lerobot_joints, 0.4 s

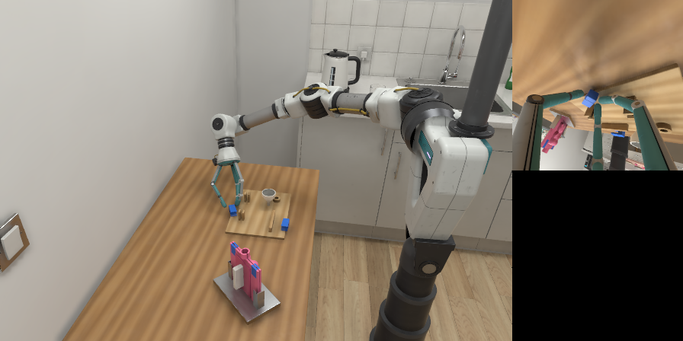R joints 75 48 -108 42 -41 86 -39, 561 -323 34, -25 59 -77, -93 -38 0, 24, tips 0 -38 199, 8 4 199, -7 5 200. Torso joints 428. Base. Camera 332 834 894, 11 -85 -52, -99 -13 0
{"j1.pos": 75.3, "j2.pos": 47.8, "j3.pos": -108.2, "j4.pos": 42.0, "j5.pos": -40.8, "j6.pos": 86.2, "j7.pos": -39.4, "grip.pos": 14, "thumb_x.pos": 0.0, "thumb_y.pos": -38.1, "thumb_z.pos": 199.2, "index_x.pos": 7.7, "index_y.pos": 4.5, "index_z.pos": 199.4, "middle_x.pos": -7.5, "middle_y.pos": 4.5, "middle_z.pos": 199.8, "t1.pos": 428.2, "forward.pos": 0.0, "left.pos": 0.0, "turn_left.pos": 0.0}

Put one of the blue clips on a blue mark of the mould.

{"j1.pos": 74.7, "j2.pos": 47.9, "j3.pos": -108.1, "j4.pos": 43.2, "j5.pos": -41.0, "j6.pos": 84.9, "j7.pos": -39.0, "grip.pos": 14, "thumb_x.pos": 0.0, "thumb_y.pos": -38.3, "thumb_z.pos": 199.2, "index_x.pos": 7.5, "index_y.pos": 5.1, "index_z.pos": 199.2, "middle_x.pos": -7.3, "middle_y.pos": 4.5, "middle_z.pos": 199.9, "t1.pos": 428.1, "forward.pos": 0.0, "left.pos": 0.0, "turn_left.pos": 0.0}
